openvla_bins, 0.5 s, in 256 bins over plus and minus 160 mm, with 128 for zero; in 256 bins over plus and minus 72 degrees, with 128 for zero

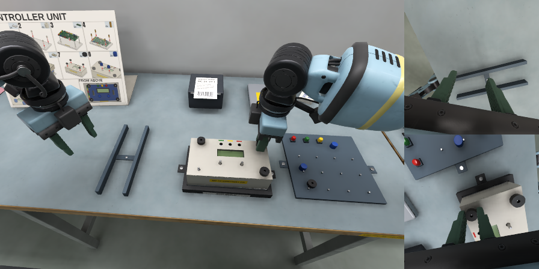R 150 20 506, 0 64 77, -18 76 -63, 21. L -294 15 477, 0 65 76, 54 -63 55, 55. Base. Head 4 50. Camera 1291, 0 -64 -77

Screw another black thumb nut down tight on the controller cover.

128 128 128 128 125 125 83 128 128 128 128 128 128 128 128 128 128 128 128
